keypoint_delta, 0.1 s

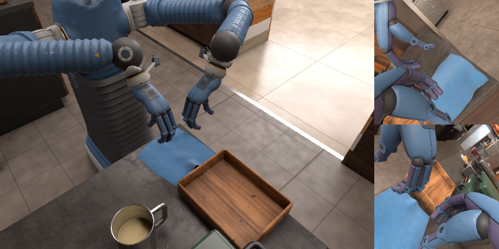R -101 599 581, -7 100 -4, 71 2 -71, 60, tips 15 5 143, 23 80 142, 6 80 142, -11 81 138. L 35 621 655, 10 100 -1, 75 -6 66, 63, tips 15 -2 144, 23 -80 142, 6 -80 142, -11 -80 138. Camera 1651, -2 71 71, 100 2 0

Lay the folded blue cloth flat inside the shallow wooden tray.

R504502493494500481501500503t500498499i500500500m500499500 L492500508504500501497500495t500500500i500500500m500500500r500500500
